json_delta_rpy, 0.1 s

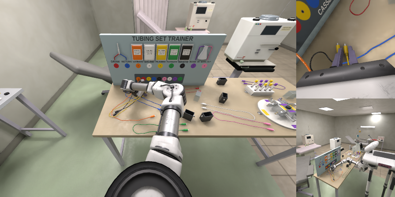R 904 29 22, 43 -52 -74, -77 -64 0, 18. Base. Head 0 45. Camera 250 0 624, 71 0 -71, 0 -100 0

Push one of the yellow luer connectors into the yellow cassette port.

{"arm": {"position": {"x": -0.4, "y": 0.1, "z": -0.4}, "grip": 0.17}, "base": {"forward": -0.4, "left": 0.0, "turn_left": 0.0}}
